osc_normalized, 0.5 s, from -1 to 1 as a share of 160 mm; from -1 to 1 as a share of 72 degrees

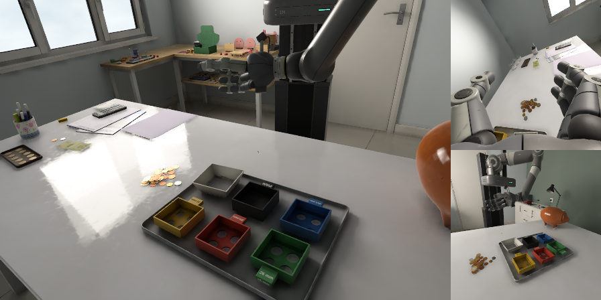R 380 -178 1057, 9 -99 -9, -86 -3 -50, 122, tips 0 -76 176, 30 70 178, 0 70 178, -30 70 178. Base. Camera 1156 199 1269, -79 -38 -48, -39 92 -8

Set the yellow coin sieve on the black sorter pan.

[0.011, 0.042, -0.061, 0.041, -0.417, -0.233, -0.39, 0.000, 0.018, 0.005, 0.000, -0.036, -0.003, 0.000, -0.036, -0.003, 0.000, -0.036, -0.003, 0.000, 0.000, 0.000]
